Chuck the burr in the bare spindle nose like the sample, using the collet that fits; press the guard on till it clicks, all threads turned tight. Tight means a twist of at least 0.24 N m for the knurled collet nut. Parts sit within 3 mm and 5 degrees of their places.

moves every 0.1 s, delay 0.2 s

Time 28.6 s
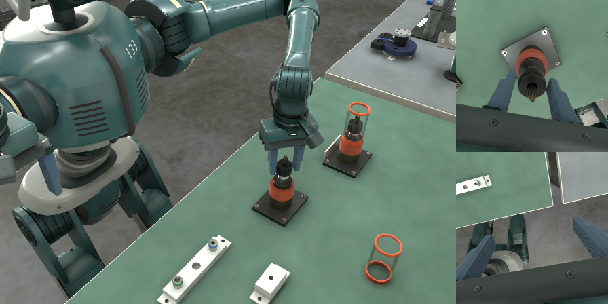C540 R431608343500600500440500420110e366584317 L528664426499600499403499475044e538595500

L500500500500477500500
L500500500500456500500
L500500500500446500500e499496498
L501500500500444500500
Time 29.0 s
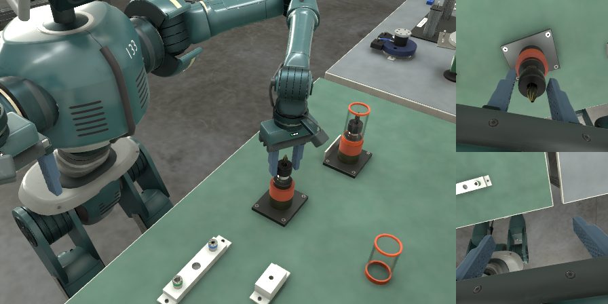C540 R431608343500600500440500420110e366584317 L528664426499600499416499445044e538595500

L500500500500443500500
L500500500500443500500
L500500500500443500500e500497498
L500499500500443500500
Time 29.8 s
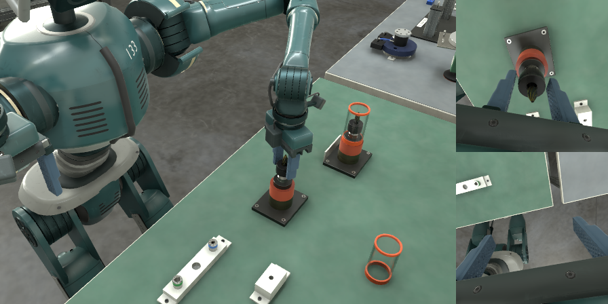C540 R431608343500600500440500420110e366584317 L528664426500600500563500422044e538593500

L500499500500443500500e500499500
L500500500500443500500
L500500500500443500500e499495498
L500500500500444500500
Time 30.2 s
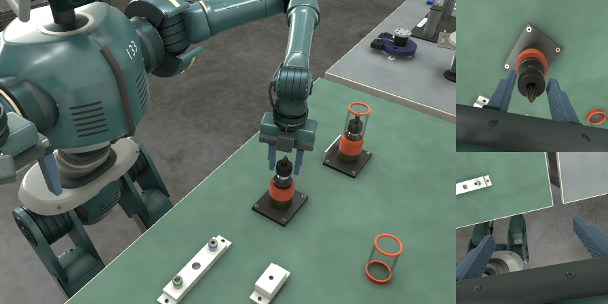C540 R431608343500600500440500420110e366584317 L528664426500600500600500494044e538593499

L500500500500444500500
L500500500500443500500
L500500500500443500500e500497500
L500500500500443500500
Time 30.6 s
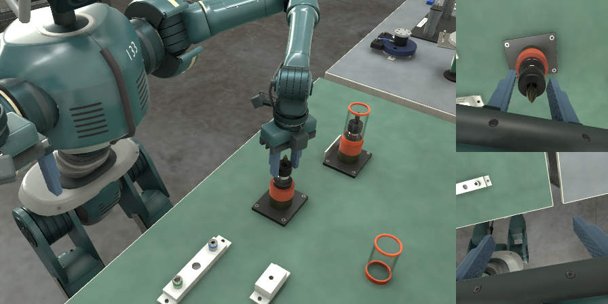C540 R431608343500600500440500420110e366584317 L528664426499600500572500570044e537592499

L500500500500444500500
L500500500500443500500
L500500500500443499500e499495498
L500500500500443500500
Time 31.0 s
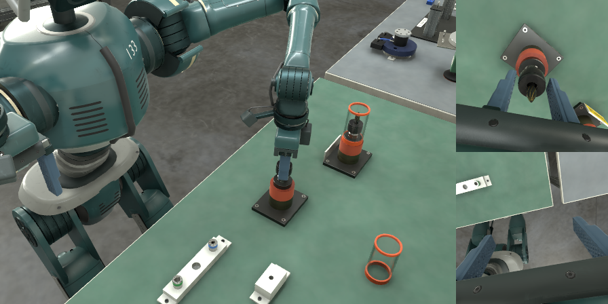C540 R431608343500600500440500420110e366584317 L528664426499600500497500600044e537592499

L500500500500443500500
L500500500500447500500
L500500500500467500500
L500500500500488500500
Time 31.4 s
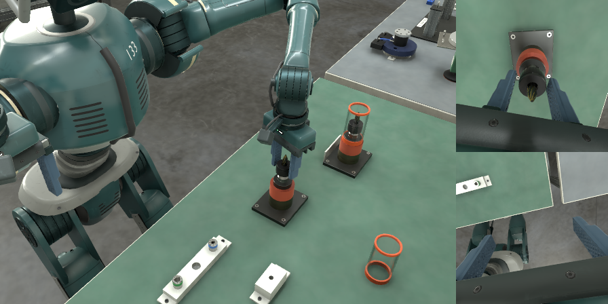C540 R431608343500600500440500420110e366584317 L528664426500600500425500566044e537591499

L500500500
hold
L500500500500500500476
hold
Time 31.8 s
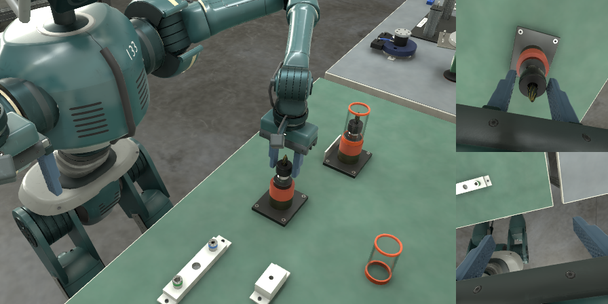C540 R431608343500600500440500420110e366584317 L528664426500600500418500557044e537591499

hold
hold
L500500500500504500500
L500500500500524500500e500498499
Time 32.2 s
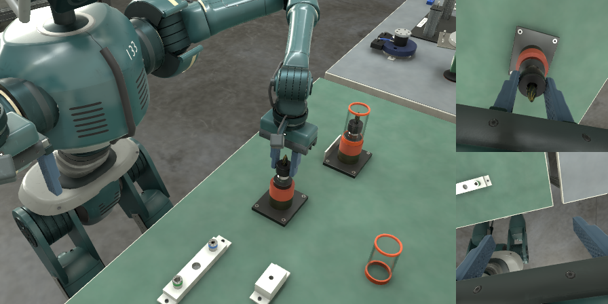C540 R431608343500600500440500420110e366584317 L528664426500600500418500557035e537591499

L500500499500544500500
L501500499500554500500
L501500499500556500500e500501500
L501500499500557500500
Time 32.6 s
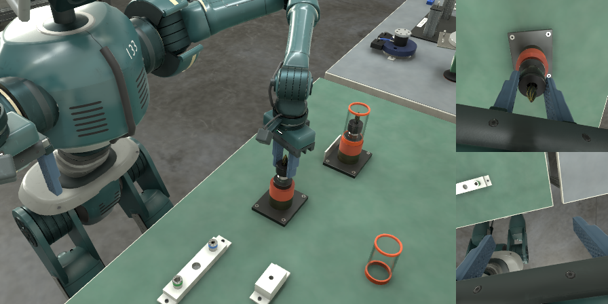C540 R431608343500600500440500420110e366584317 L528664426499600500458500591035e537591499

L500500499500557500500
L500500499500557500500
L500500499500557500500e500499499
L500500499500556500500
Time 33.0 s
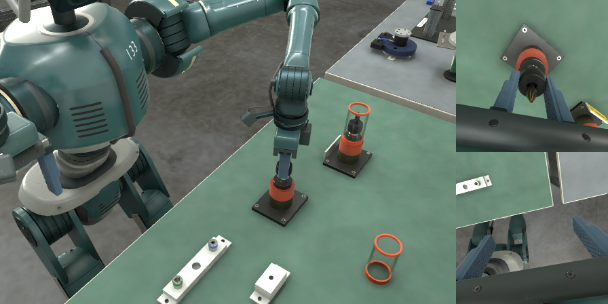C540 R431608343500600500440500420110e366584317 L528664426499600500540500592035e537592499

L500500499500557500500
L500500499500557500500
L500500499500557500500e501501500
L500500499500557500500
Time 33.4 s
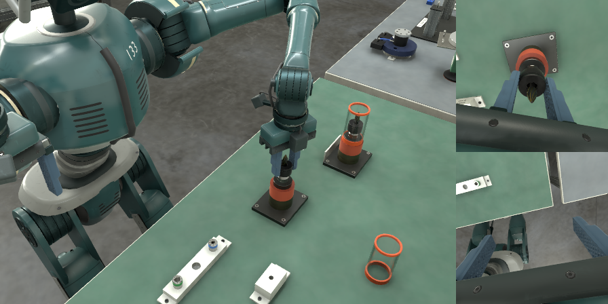C540 R431608343500600500440500420110e367584317 L528664426499600500595500532035e538593499

L500500499500557500500
L500500499500557500500e500500501
L500500499500557500500
L500500499500557500500
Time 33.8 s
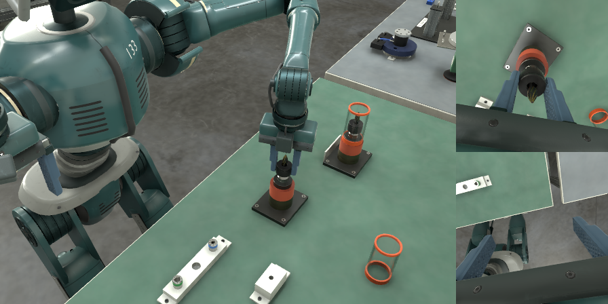C540 R431608343500600500440500420110e366584317 L528664426500600500588500452035e538593499

L500500499500557501500e500500500
L500500500500557501500
L500500500500557500500
L500500500500556500500
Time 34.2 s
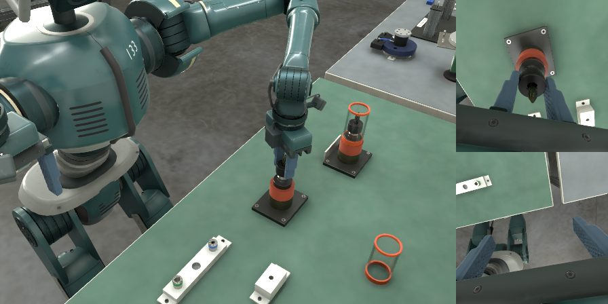C540 R431608343500600500440500420110e366584317 L528664426500600500523500403035e538594499

L500500500500557500500e500500500
L500500500500557500500
L500500500500557500500
L500500500500557500500e500500500
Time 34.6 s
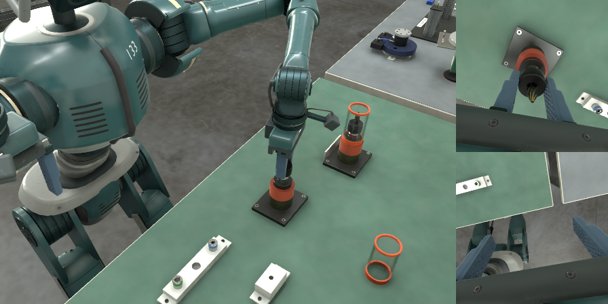C540 R431608343500600500440500420110e366584317 L528664426500600500443500418035e538594500

L500500500500553500500
L500500500500533500500
hold
L500500500500502500500
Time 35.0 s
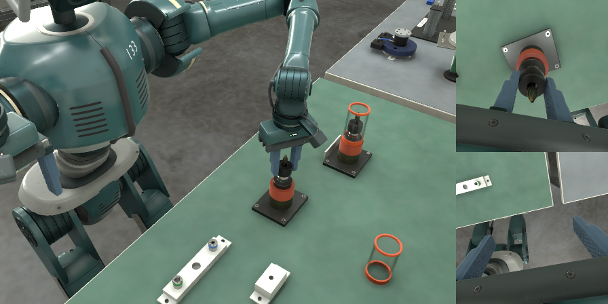C540 R431608343500600500440500420110e366584317 L528664426500600500404500473035e538595500

hold
hold
L500500500500500500510
hold
hold
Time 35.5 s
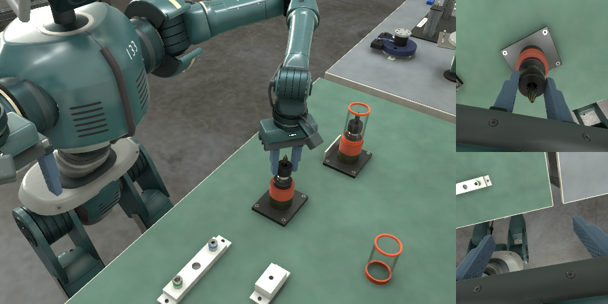C540 R431608343500600500440500420110e366584317 L528664426500600500403500475035e538595500

hold
L500500500500496500500
L500500500500477500500
L500500500500456500500
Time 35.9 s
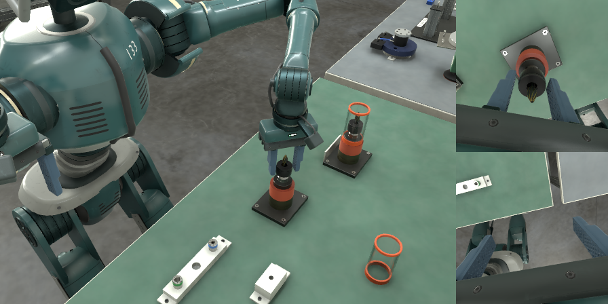C540 R431608343500600500440500420110e366584317 L528664426500600500403500475045e538595500

L500500500500445500500e500498500
L500500500500443500500
L500500499500443500500e500496499
L500500500500444500500
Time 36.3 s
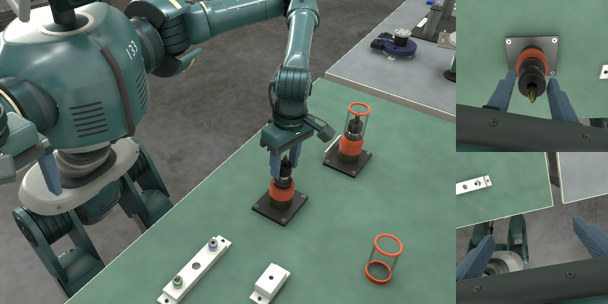C540 R431608343500600500440500420110e366584317 L528664426500600500437500422045e538595500

L500500500500444500500
L500500500500443500500e500499501
L500500500500443500500
L500499499500443500500e500497500
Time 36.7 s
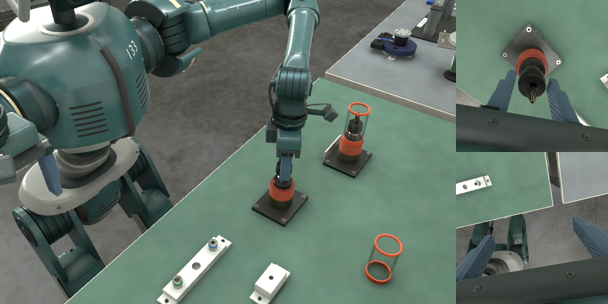C540 R431608343500600500440500420110e366584317 L528664426500600500515500401045e538594499

L500500500500443500500
L500500500500443500500e499496499
L500500500500444500500
L500499500500444499500
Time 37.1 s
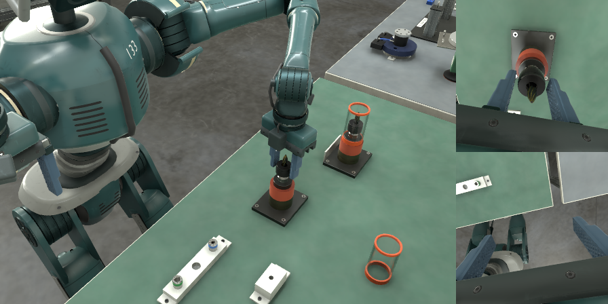C540 R431608343500600500440500420110e366584317 L528664426499600500584501445045e538593499

L500500500500444499500
L500501500500443500500e500497500
L500500500500443500500
L500500500500443500500
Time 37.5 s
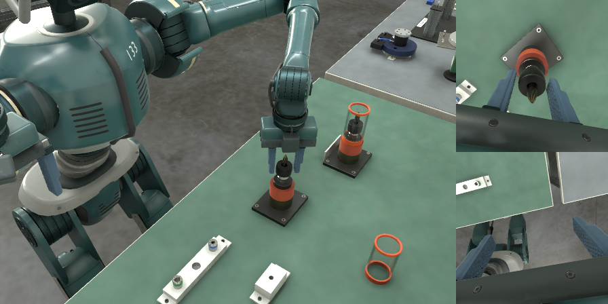C540 R431608343500600500440500420110e366584317 L528664426500600500597500524045e537593499

L500500500500444500500
L500500500500443500500e500498500
L500500500500443500500
L500500500500443500500e499496499
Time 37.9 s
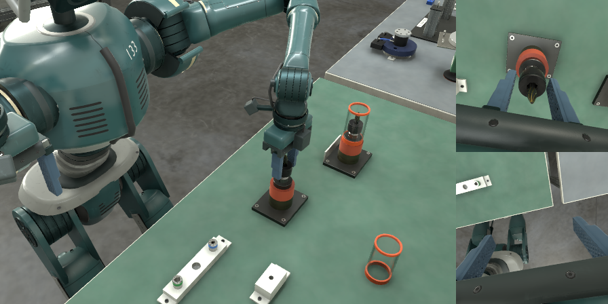C540 R431608343500600500440500420110e366584317 L528664426499600500547500588045e537592499

L500500500500443500500
L500500500500443500500
L500500500500444500500e500498500
L500500500500447500500
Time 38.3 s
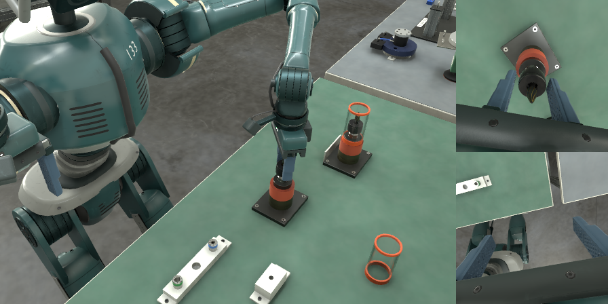C540 R431608343500600500440500420110e366584317 L528664426499600500466500594045e537591499

L500500500500466500500
hold
hold
hold
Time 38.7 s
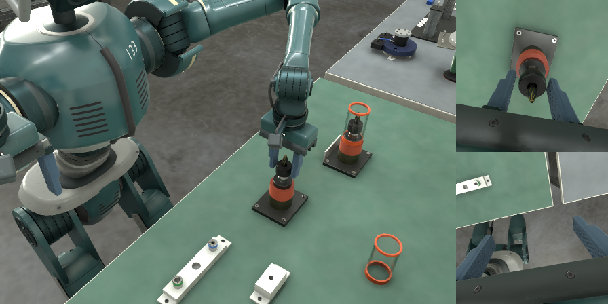C540 R431608343500600500440500420110e366584317 L528664426500600499418500557045e537591499

L500500500500500500476
hold
hold
hold
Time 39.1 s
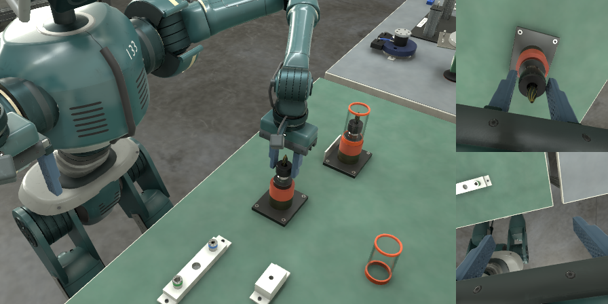C540 R431608343500600500440500420110e366584317 L528664426499600499418500557036e537591499

hold
hold
L500500500500513500500
L500500500500535500500e500499500
L500500500500550500500
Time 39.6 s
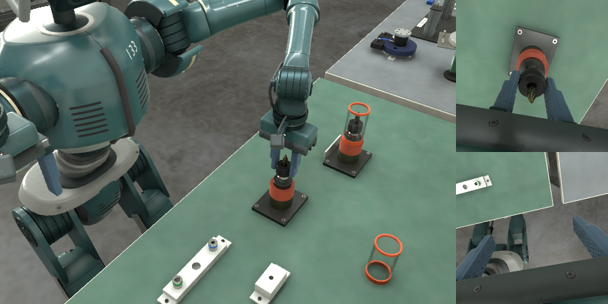C540 R431608343500600500440500420110e366584317 L528664426499600499422500563035e537591499

L500500500500556500500
L500500500500557500500e500501499
L500500500500556500500
L500500500500557500500
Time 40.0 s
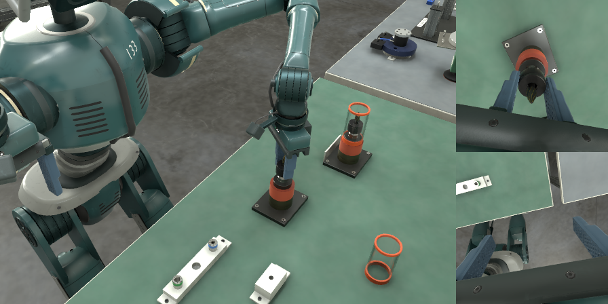C540 R431608343500600500440500420110e366584317 L528664426499600500488500599035e537591499

L500500500500557500500e500501500
L500500500500557500500
L500500499500557500500
L500500499500556500500e501502500
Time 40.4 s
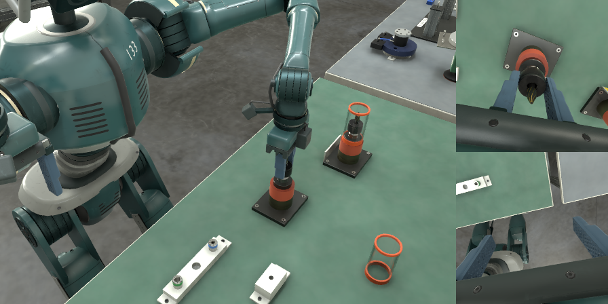C540 R431608343500600500440500420110e366584317 L528664426499600500566501575035e537592499

L500500500500556500500
L500500500500557500500e500500501
L500500500500557500500
L500500500500557500500
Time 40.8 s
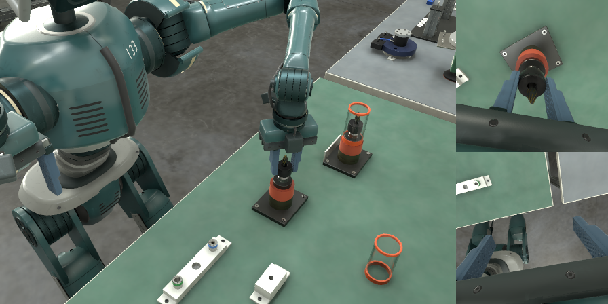C540 R431608343500600500440500420110e366584317 L528664426500600500600500502035e538593499

L500500500500557500500e500500500
L500500500500557500500
L500500500500557500500
L500500500500557500500e500501500
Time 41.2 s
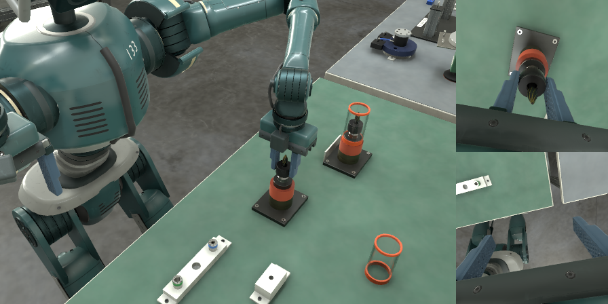C540 R431608343500600500440500420110e366584317 L528664426500600500569500427035e538593499

L500500500500556500500
L500500500500556500500
L500500500500557500500e500500500
L500500500500557500500
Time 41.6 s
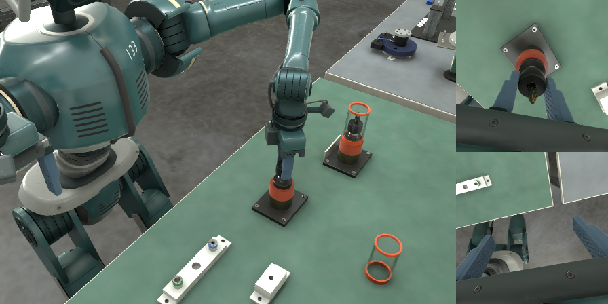C540 R431608343500600500440500420110e366584317 L528664426500600500493500400035e538594500

L500500500500557500500
L500500500500557500500
L500500500500557500500e500501500
L500500500500544500500
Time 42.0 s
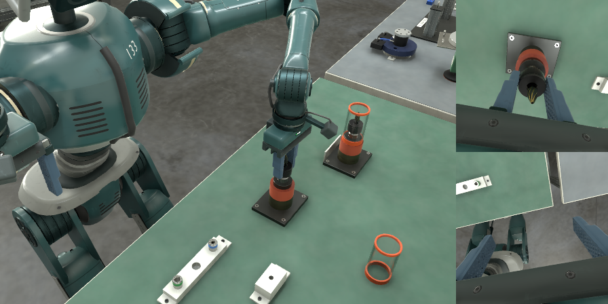C540 R431608343500600500440500420110e366584317 L528664426500600499421499439035e538595500

L500500500500522500500
L500500500500506500500
hold
hold
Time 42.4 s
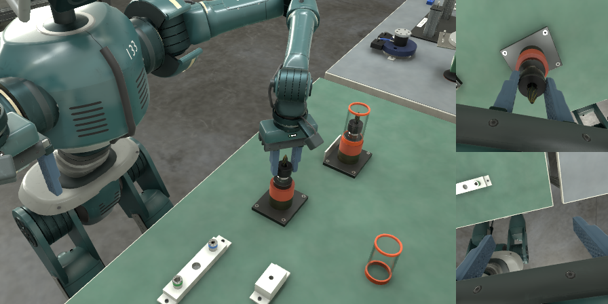C540 R431608343500600500440500420110e366584317 L528664426500600499403500475035e538595500

L500500500500500500510
L500500500500500500509
hold
hold
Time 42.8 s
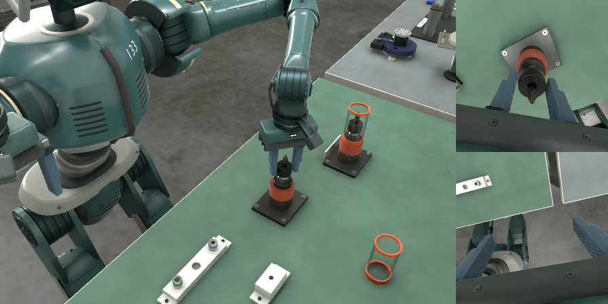C540 R431608343500600500440500420110e366584317 L528664426500600499403500475044e538595500

L500500500500487500500
L500500500500465500500e500498500
L500500500500450500500
L500500500500445500500
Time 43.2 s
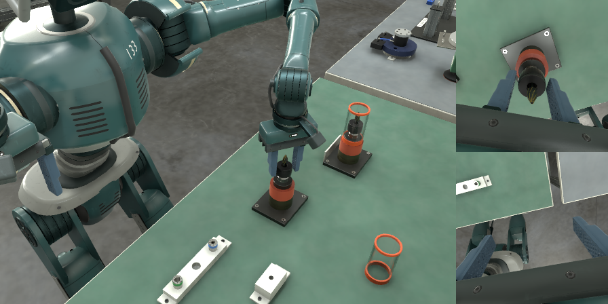C540 R431608343500600500440500420110e366584317 L528664426500600499411499453044e538595500

L500500500500443500500e500498500
L501500500500442500500
L500500500500444500500e499496499
L500500500500444500500
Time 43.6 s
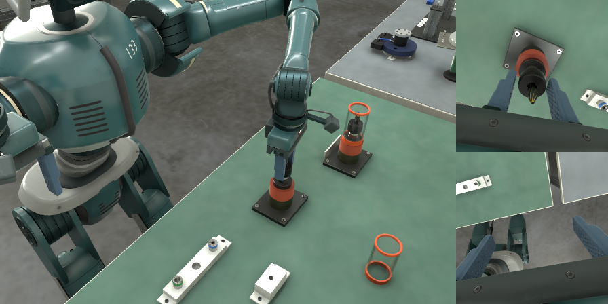C540 R431608343500600500440500420110e366584317 L528664426500600500474500403044e538594500

L500499499500443500500
L500500500500443500500
L500501500500443500500e500497500
L500500500499443500500
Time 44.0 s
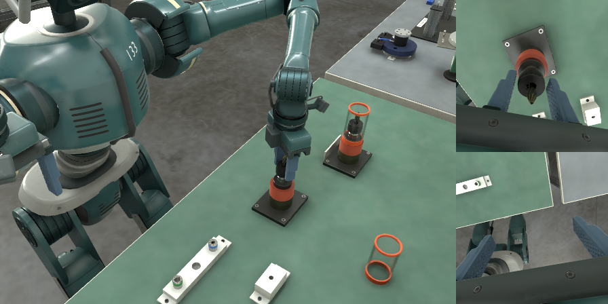C540 R431608343500600500440500420110e367584317 L528664426500600500554500416044e538594499

L500499500500443500500
L500500500500444500500e500498500
L500500500500443500500
L500500500500443500500
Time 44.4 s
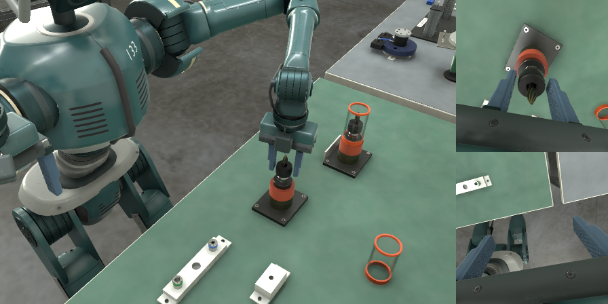C540 R431608343500600500440500420110e366584317 L528664426499600500599501483044e538593499

L500500500500443500500e500498500
L500500500500444500500
L500500500500443500500
L500500500500443500500e499497499
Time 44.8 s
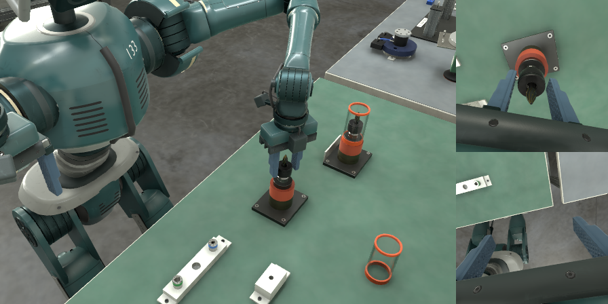C540 R431608343500600500440500420110e366584317 L528664426499600500579501562044e538592499

L500500500500444500500
L500500500500444500500
L500500500500443500500
L500500500500443500500e500497499
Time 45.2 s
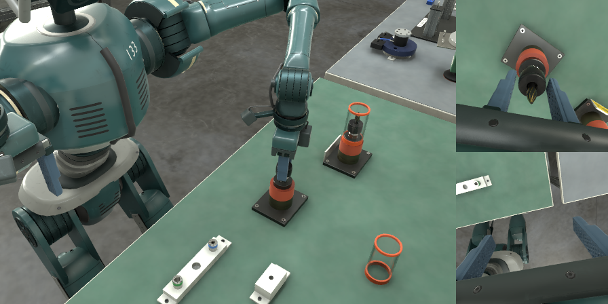C540 R431608343500600500440500420110e366584317 L528664426499600499507501600044e537592499

L500500500500443500500
L500500500501443500500
L500500500501456500500e500497498
L500500500500478500500
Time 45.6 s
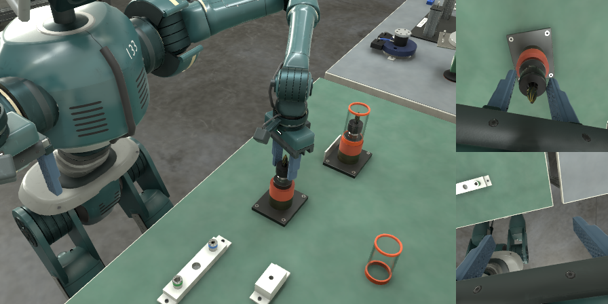C540 R431608343500600500440500420110e366584317 L528664426500600500431500572044e537591499

hold
hold
hold
L500500500500500500476
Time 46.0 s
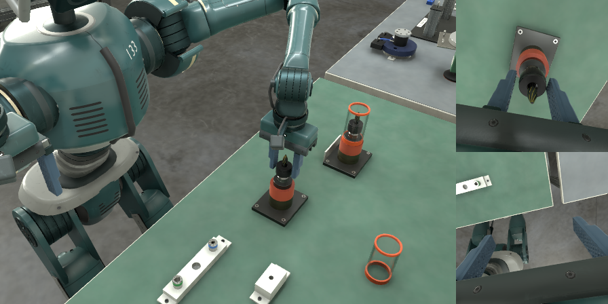C540 R431608343500600500440500420110e366584317 L528664426500600500418500557044e537591499

hold
hold
hold
L500500499500513500500
L500500499500535500500
